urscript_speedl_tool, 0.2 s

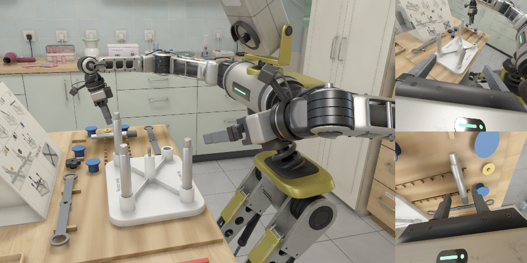R -326 406 1197, 26 96 7, -26 0 97, 48. L 71 230 616, -60 41 69, 75 0 66, 110. Base. Camera 507, 1 35 94, 100 -2 0

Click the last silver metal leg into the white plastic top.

speedl(in_tool([0.001, 0.002, 0.001, 0.00, 0.00, 0.00]), a=5) # right
rq_move(143) # right
speedl(in_tool([0.000, 0.000, 0.000, 0.00, 0.00, 0.00]), a=5) # left
rq_move(0) # left
set_base([0.000, 0.000, 0.00])
